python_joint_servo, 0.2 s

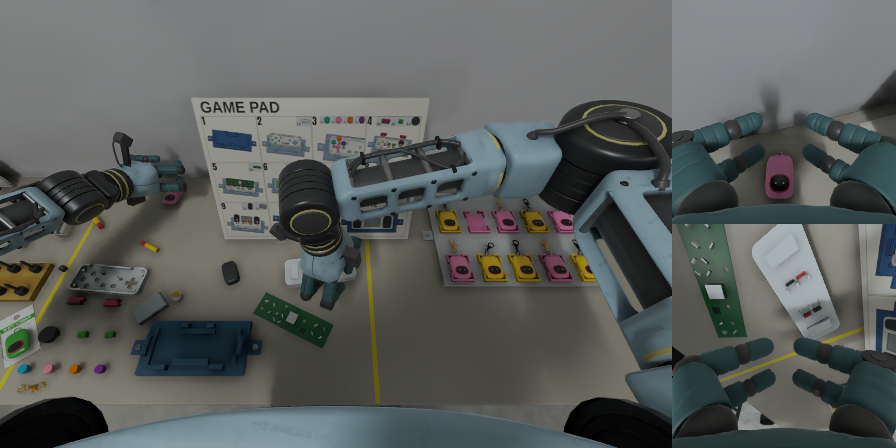R joints 89 13 -99 111 87 -90 123, 326 1 848, -1 -15 -99, 91 -40 5, 17, tips 18 -17 109, 19 16 109, -19 16 109, -19 -16 109. L joints 63 78 -88 98 46 -10 128, 599 377 844, 82 -22 -52, -25 -97 0, 37, tips 18 27 111, 19 -27 111, -19 -27 111, -19 27 111. Torso joints 634. Base. Head 0 56. Camera 125 2 1322, 56 0 -83, 0 -100 0
right.servo_j([1.547, 0.224, -1.724, 1.937, 1.524, -1.573, 2.139])
right.gripper.move(0.017)
right.move_thumb(0.018, -0.017, 0.109)
right.move_index(0.019, 0.016, 0.109)
right.move_middle(-0.019, 0.016, 0.109)
right.move_ring(-0.019, -0.016, 0.109)
left.servo_j([1.107, 1.362, -1.543, 1.702, 0.801, -0.172, 2.232])
left.gripper.move(0.037)
left.move_thumb(0.018, 0.027, 0.111)
left.move_index(0.019, -0.027, 0.111)
left.move_middle(-0.019, -0.027, 0.111)
left.move_ring(-0.019, 0.027, 0.111)
torso.move(0.634)
base.move(0.000, 0.000, 0.000)
head.move(0.001, 0.979)

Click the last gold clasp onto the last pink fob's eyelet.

right.servo_j([1.516, -0.072, -1.701, 1.724, 1.550, -1.603, 2.027])
right.move_ring(-0.019, -0.017, 0.109)
left.servo_j([1.109, 1.363, -1.544, 1.704, 0.803, -0.173, 2.231])
head.move(-0.001, 0.977)
